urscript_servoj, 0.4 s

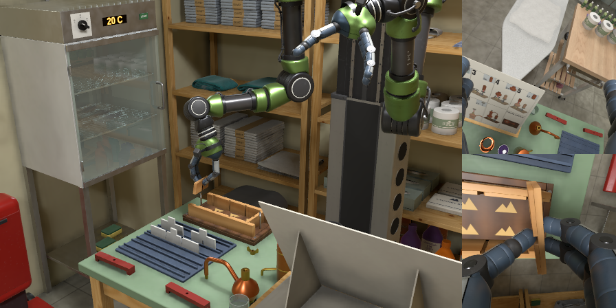R joints 29 -13 101 23 -106 43, 355 -338 922, 16 -17 -97, 30 -93 22, 4, tips 0 -11 145, 12 10 146, -12 10 147. L joints 16 12 147 46 -92 113, 548 253 1410, 80 10 -59, 31 -91 28, 126, tips 0 75 145, 12 -74 147, -12 -74 147. Torso joints 832. Base. Camera 1467 817 1626, -69 -63 -36, -67 74 -2
servoj([0.5087, -0.2189, 1.7676, 0.3940, -1.8429, 0.7524]) # right
rq_move(246) # right
set_thumb([0.000, -0.011, 0.145]) # right
set_index([0.012, 0.010, 0.146]) # right
set_middle([-0.012, 0.010, 0.147]) # right
servoj([0.2759, 0.2175, 2.5611, 0.7952, -1.5973, 1.9643]) # left
rq_move(0) # left
set_thumb([0.000, 0.075, 0.145]) # left
set_index([0.012, -0.074, 0.147]) # left
set_middle([-0.012, -0.074, 0.147]) # left
set_torso([0.832])
set_base([0.000, 0.000, 0.0000])

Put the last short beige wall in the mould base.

servoj([0.5619, -0.2251, 1.6755, 0.4502, -1.7279, 0.8990]) # right
rq_move(255) # right
set_thumb([0.000, 0.003, 0.138]) # right
set_index([0.012, 0.000, 0.141]) # right
set_middle([-0.012, -0.003, 0.142]) # right
